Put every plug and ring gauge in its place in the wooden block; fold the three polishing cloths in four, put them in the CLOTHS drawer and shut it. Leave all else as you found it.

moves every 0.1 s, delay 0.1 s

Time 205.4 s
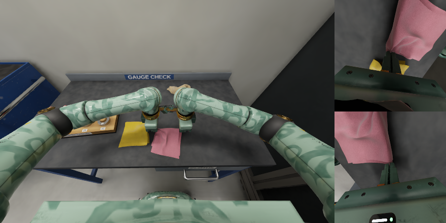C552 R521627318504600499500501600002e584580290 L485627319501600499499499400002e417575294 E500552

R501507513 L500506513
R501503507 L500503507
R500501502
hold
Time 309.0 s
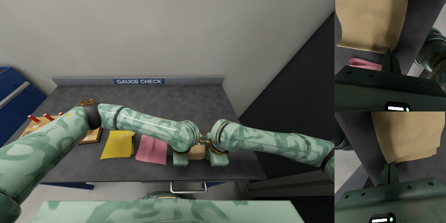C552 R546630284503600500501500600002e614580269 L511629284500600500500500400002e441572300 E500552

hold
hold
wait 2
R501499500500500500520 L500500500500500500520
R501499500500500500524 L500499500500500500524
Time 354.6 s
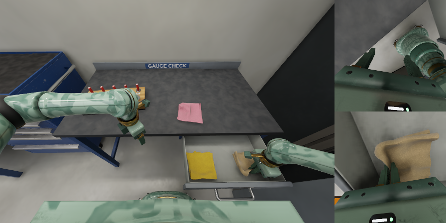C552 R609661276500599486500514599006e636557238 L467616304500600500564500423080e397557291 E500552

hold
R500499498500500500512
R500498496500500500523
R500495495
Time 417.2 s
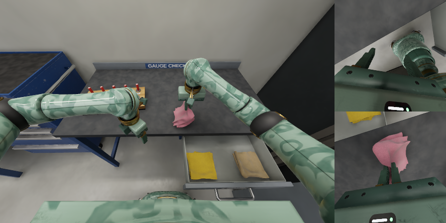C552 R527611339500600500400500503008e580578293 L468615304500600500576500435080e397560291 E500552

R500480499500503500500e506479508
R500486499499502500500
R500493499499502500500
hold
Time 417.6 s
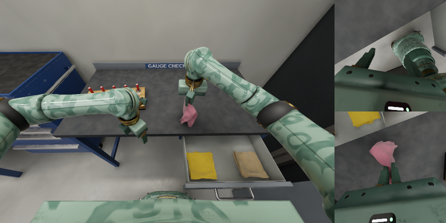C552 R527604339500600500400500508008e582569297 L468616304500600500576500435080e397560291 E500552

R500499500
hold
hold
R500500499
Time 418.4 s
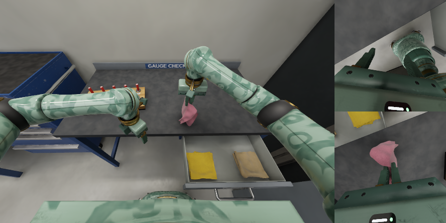C552 R527604339500600500400500508008e582569297 L468616304500600500576500435080e397560291 E500552

hold
hold
hold
hold
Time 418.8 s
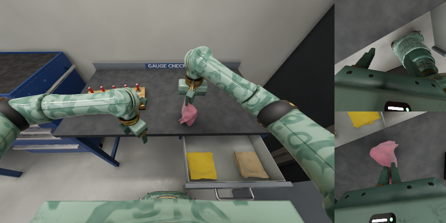C552 R527604339500600500400500508008e582569297 L468616304500600500576500435080e397560291 E500552

hold
hold
hold
hold
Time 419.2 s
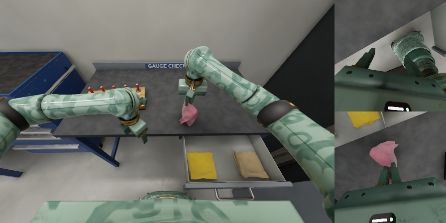C552 R527604339500600500400500508008e582569297 L468616304500600500576500435080e397560291 E500552

hold
hold
hold
hold
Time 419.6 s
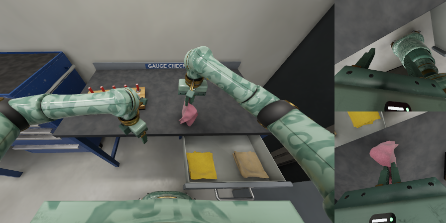C552 R527604339500600500400500508008e582569297 L468616304500600500576500435080e397560291 E500552

hold
hold
R504497499500503500500
R507495498500506500500
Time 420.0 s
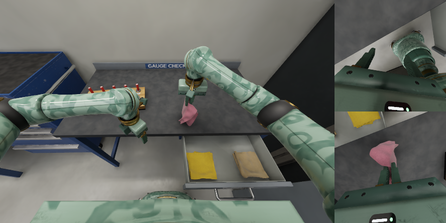C552 R528603339500600500400500510008e583569297 L468616304500600500576500435080e397560291 E500552

R510493496500509500500
R513492496500511500500
R514491496500512500500
R514493495500512500500
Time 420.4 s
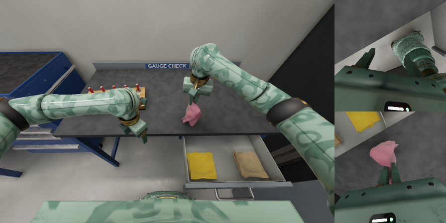C552 R532601337500600500403500523008e587566296 L468616304500600500576500435080e397560291 E500552

R513495494500511500500
R513495494499511500500
R514497494499512499500
R514499494500512499500
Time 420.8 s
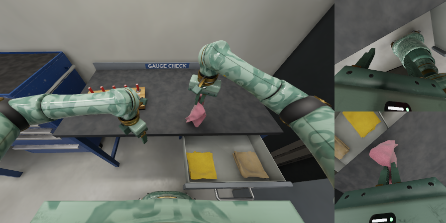C552 R539598335500600500409500542008e596562294 L468616304500600500576500435080e397560291 E500552

R514500493500512500500
R515500493500512500500
R515500492499511500500
R515499492499511500500e513500492
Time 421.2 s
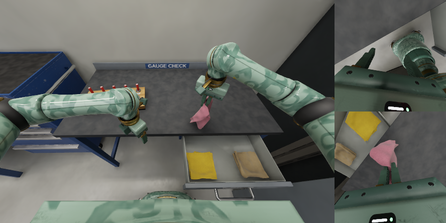C552 R545599332500600500419500558008e602560291 L468616304500600500576500435080e397560291 E500552

R514499492500512500500
R514500491500512500500
R515500491500511500500
R515500490500511500500
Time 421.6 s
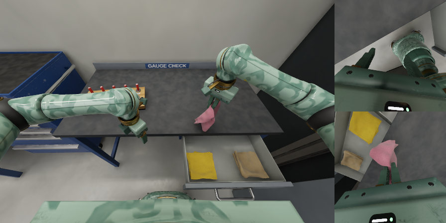C552 R552598328500600501430499572006e609560286 L468615304500600500576500435080e397560291 E500552

R515500490499512500500
R515500490499512500500
R514500489500512500500
R514500489500512499500
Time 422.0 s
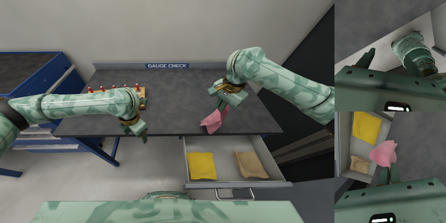C552 R558599323500600500445499583006e615558281 L468616304500600500576500435080e397560291 E500552

R514500489499512499500
R514500488499511500500
R515501486500511500500
R515502485500512500500
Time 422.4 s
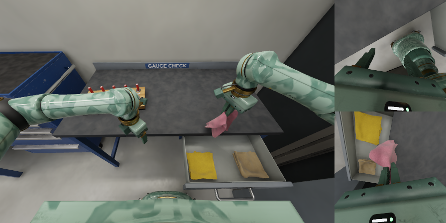C552 R564599319500600500459500591006e620556277 L468616304500600500576500435080e397560291 E500552

R515503483500512500500
R515505482500512500500
R516506482499512500500
R515507482499511500500
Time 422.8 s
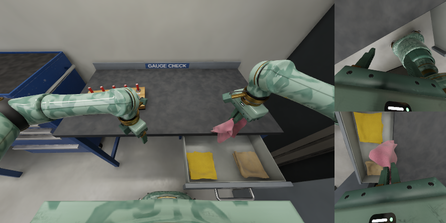C552 R572601311500600500478500598006e628554266 L468616304500600500576500435080e397560291 E500552

R513509483500511500500
R510510486500511500500
R507514489499510500500
R505519492499508500500
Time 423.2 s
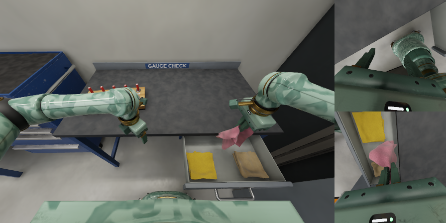C552 R576606304500600500495500600006e631554258 L468616304500600500576500435080e397560291 E500552

R504527494500505500500
R503534496500503500500
R501535500
R500532504
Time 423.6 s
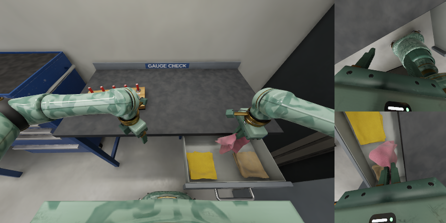C552 R577620303500600499500501600006e631559256 L468616304500600500576500435080e397560291 E500552

R500524506
R499516506
R500507504
R500502501
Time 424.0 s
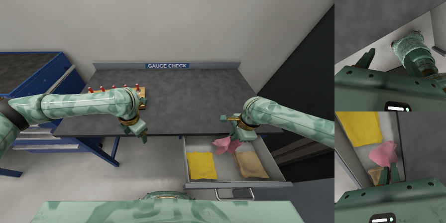C552 R578628305500600499500501600006e629563257 L468616304500600500576500435080e397560291 E500552

hold
hold
hold
hold
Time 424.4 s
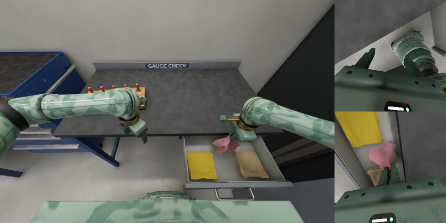C552 R578628305500600500500500600006e630563257 L468616304500600500576500435080e397560291 E500552

hold
hold
hold
hold
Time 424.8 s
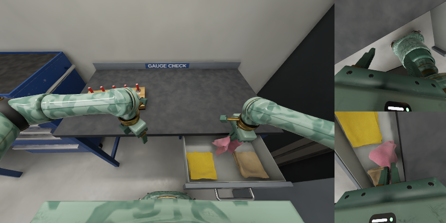C552 R578628305500600500500500600006e630563257 L468616304500600500576500435080e397560291 E500552

hold
hold
hold
hold
